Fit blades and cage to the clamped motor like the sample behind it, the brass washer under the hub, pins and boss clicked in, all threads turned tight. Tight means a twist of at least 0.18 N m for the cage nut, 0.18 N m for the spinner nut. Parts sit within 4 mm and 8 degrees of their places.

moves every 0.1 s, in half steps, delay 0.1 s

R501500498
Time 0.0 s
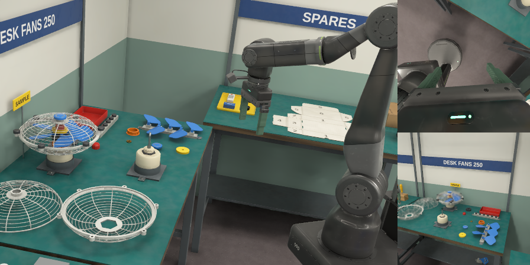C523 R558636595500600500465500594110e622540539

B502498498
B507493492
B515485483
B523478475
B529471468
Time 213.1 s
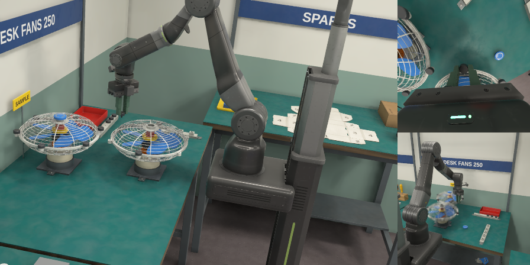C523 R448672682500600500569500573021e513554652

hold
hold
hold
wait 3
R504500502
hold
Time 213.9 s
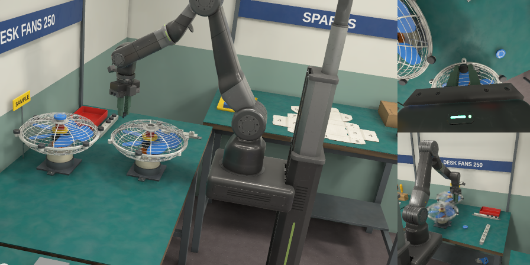C523 R450671678500600500564500577021e515552650

hold
hold
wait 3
R501518498
R501538498502500501500
R500542500
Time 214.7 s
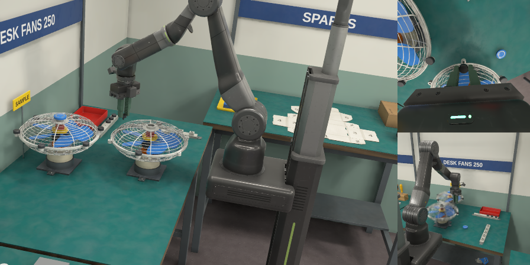C523 R450674678500600500564500577021e514553650

R502532501
R503520499
R503514499
R503516499
R503518499
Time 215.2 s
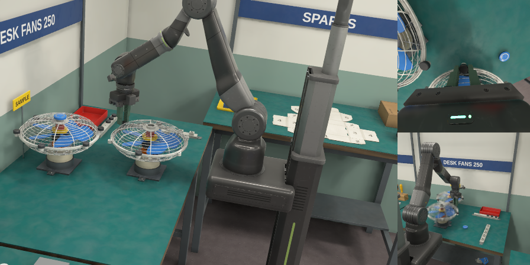C523 R450680678499600500564500577021e509555651

R503522499
R503522499
R503510499
R503504499
R503502499
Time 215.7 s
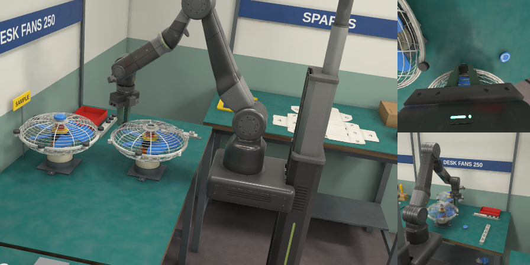C523 R450681678499600501564500577021e508556651

hold
hold
R503498499
R503496499
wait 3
R503494499500500500510
R503494499500500500509
hold
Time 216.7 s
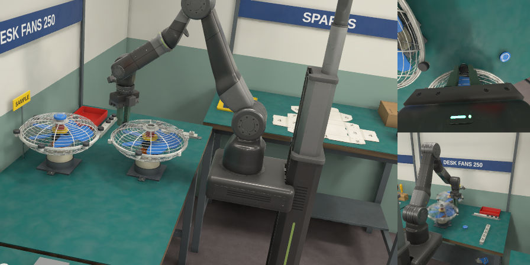C523 R450681678500600500564500577021e509556651

hold
hold
hold
hold
hold
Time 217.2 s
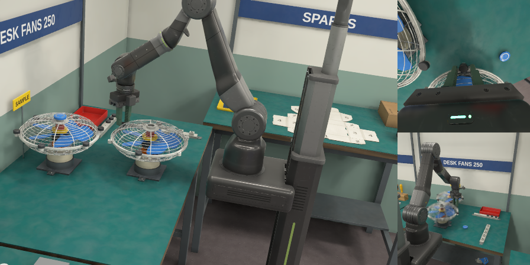C523 R450681678500600500564500577030e509555651

R500476504500504500500
R496456512500508500500
R490462538500516500500
R480484564500526500500
R473506582500532500500
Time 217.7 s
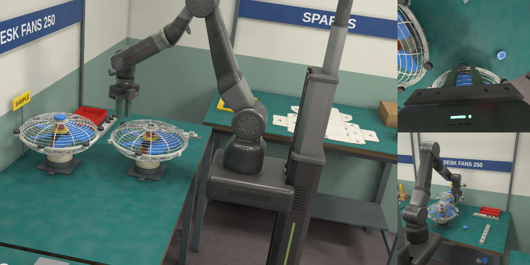C523 R449674682500600500568500573030e512554652

R472520589500534500500
R471528590500536500500
R471532590502536501500
R472534589502536501500
R470534588502536501500
